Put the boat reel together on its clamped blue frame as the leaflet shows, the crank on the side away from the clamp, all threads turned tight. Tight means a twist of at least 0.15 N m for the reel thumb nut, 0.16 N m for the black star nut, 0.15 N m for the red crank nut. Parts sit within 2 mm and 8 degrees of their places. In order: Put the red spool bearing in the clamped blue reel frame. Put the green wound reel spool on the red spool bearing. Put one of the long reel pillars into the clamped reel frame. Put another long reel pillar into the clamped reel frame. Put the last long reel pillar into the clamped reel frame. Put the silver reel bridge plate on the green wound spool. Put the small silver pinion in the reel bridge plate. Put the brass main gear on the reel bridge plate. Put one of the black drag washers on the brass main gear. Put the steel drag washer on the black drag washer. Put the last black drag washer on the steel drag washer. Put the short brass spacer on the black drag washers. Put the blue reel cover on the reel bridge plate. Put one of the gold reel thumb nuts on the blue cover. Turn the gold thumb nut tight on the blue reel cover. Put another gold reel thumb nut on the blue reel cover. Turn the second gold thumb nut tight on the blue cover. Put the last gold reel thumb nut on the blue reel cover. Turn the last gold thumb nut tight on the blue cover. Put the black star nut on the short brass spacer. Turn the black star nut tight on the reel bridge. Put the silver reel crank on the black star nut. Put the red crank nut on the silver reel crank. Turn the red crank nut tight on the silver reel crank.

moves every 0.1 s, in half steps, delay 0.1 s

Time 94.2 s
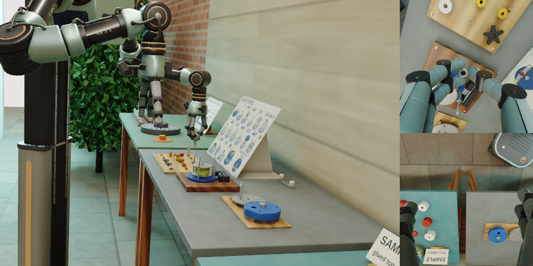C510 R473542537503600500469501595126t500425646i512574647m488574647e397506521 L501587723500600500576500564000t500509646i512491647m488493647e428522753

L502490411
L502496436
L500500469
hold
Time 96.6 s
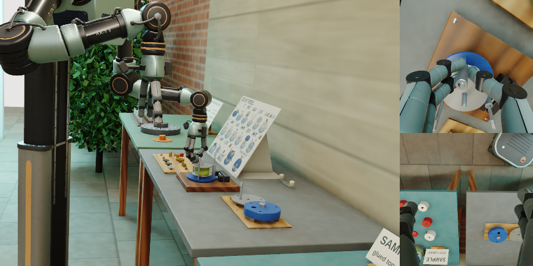C510 R473542537503600500469501595126t500425646i512574647m488574647e397506521 L502605704497600501576502564000t500509645i512491647m488494647e426537721

Lt500501500i500499500m500499500
Lt500502500i500498500m500497500
Lt500503500i500497500m500496500
Lt500504500i500495500m500494501
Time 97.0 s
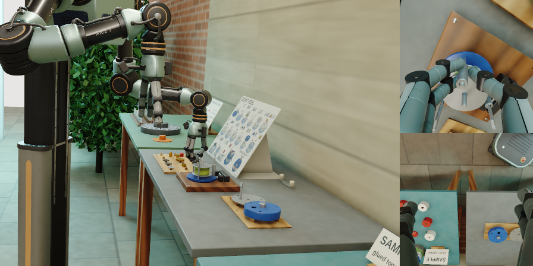C510 R473542537503600500470501595126t500425646i512574647m488574647e397506521 L502605704497600501576502564003t500511646i512489647m488493646e426537721

Lt500504500m500492501
Li500496499m500492500
Li500499500m500493500
Li500501500m500495500
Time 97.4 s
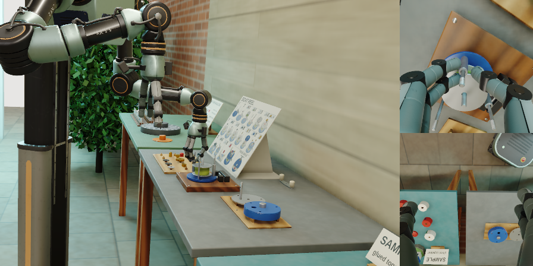C510 R473542537503600500470501595126t500425646i512574647m488574647e397506521 L502605704497600501576502564012t500515646i512485647m488486646e426537721

hold
hold
L498472501
L498446507m500500501
L496432529m500502500
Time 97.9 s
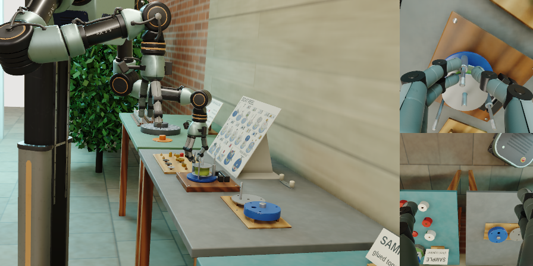C510 R473542537503600500470501595126t500425646i512574647m488574647e397506521 L502604704497600501576502564014t500515646i512486647m488483646e426537722

L493438560500498500500
L491462593500496500500
L489492613497496500500m500502500
L488508624497496500500m500501500
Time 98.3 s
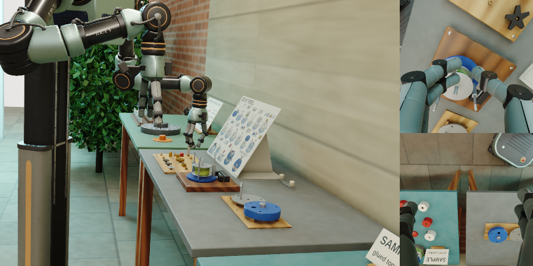C510 R473542537503600500470501595126t500425646i512574647m488574647e397506521 L501592714498600501576501565013t500515646i512486647m488484647e426531739

L490512623499494498500t500501500i500499500
L489512618
L488512621500494500500m500499500
L489512618500494500500t500501500i500499500
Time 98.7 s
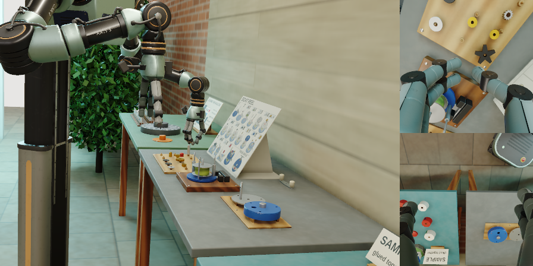C510 R473542537503600500469501595126t500425646i512574647m488574647e397506521 L498595740498600500573501568013t500516646i512486647m488485647e428512763

L488512621500494497500
L488512624500496497500
L488512621500496497500i500499500
L488512621502496499500
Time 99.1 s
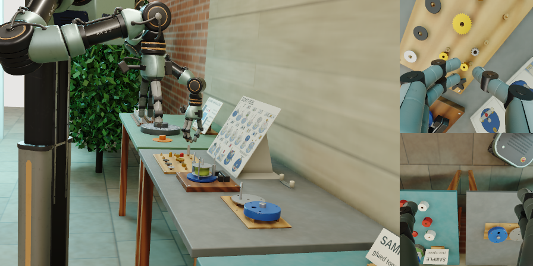C510 R473542537503600500470501595126t500425646i512574647m488574647e397506521 L496597765499600500571501571015t500517646i512485647m488484647e431496774

L488512621502496499500t500501500m500499500
L489512618499494498500
L489512613
L490510591502496499500
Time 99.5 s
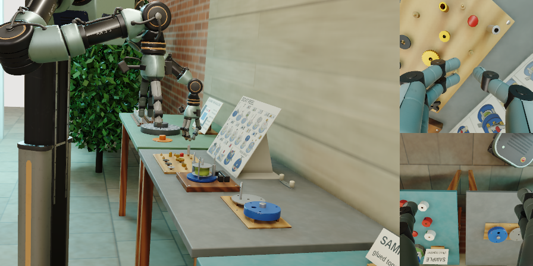C510 R473542537503600500469501595126t500425646i512574647m488574647e397506521 L495600790499600500568501573016t500517646i512484647m488484647e433494775

L491506564
L493502532
L495500509
hold
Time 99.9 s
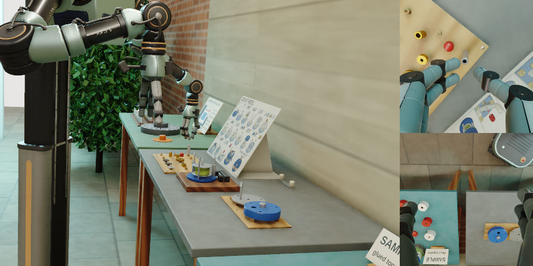C510 R473542537503600500470501595126t500425646i512574647m488574647e397506521 L493602804500600500567500574017t500518646i512484647m488484647e436498772

hold
hold
hold
L499496498
hold
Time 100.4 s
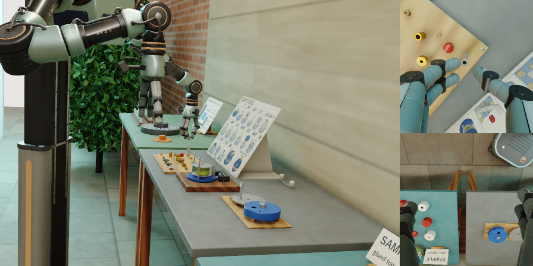C510 R473542537503600500469501595126t500425646i512574647m488574647e397506521 L493602804500600500567500574017t500518646i512484647m488484647e436498772

hold
hold
L499520498
L500542500
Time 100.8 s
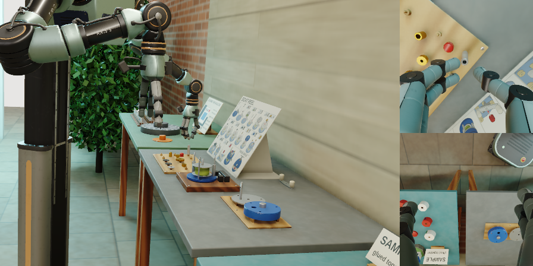C510 R473542537503600500470501595126t500425646i512574647m488574647e397506521 L493602804500600500567500574017t500518646i512484647m488484647e436498772

L499552498
L499544498
L497526497
hold
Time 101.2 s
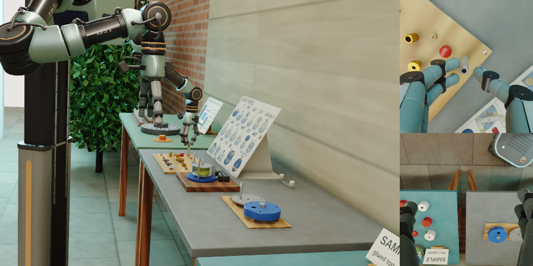C510 R473542537503600500470501595126t500425646i512574647m488574647e397506521 L493611804500600500567500574017t500518646i512484647m488484647e440507766

hold
hold
hold
hold
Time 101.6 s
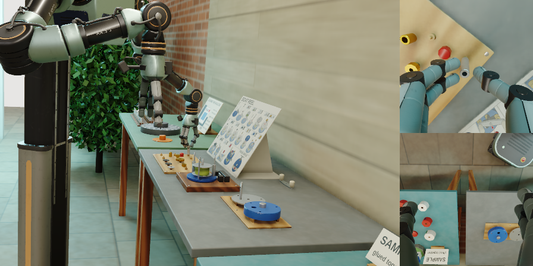C510 R473542537503600500470501595126t500425646i512574647m488574647e397506521 L493612804500600500567500574017t500518646i512484647m488484647e441508765

Lt500494500i500506500m500505500
hold
Lt500494500m500505500
Lt500494500i500506500m500505500
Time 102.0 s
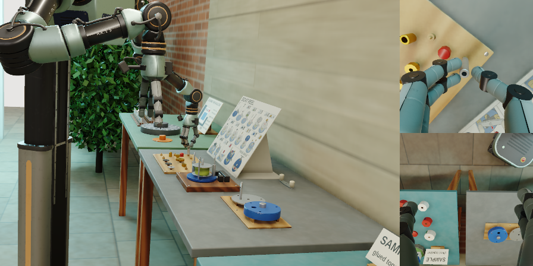C510 R473542537503600500470501595126t500425646i512574647m488574647e397506521 L493612804500600500567500574010t500514646i512487647m488486647e441508765

Lt500494500i500506500m500505500
Lt500499500i500506500m500506500
Lt500497498i500503498m500503498
Lt500495497i500503497m500503498
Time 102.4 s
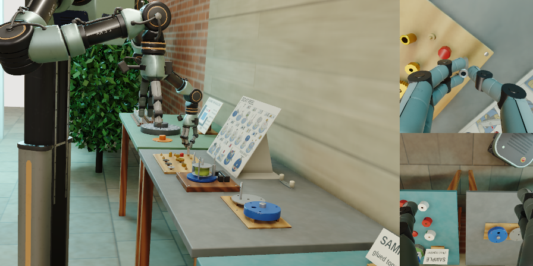C510 R473542537503600500470501595126t500425646i512574647m488574647e397506521 L493612804500600500567500574002t500510647i512491648m488490647e441508765

Lt500493497i500502498m500501499
Lt500492497i500505498m500503499
Lt500493498
hold
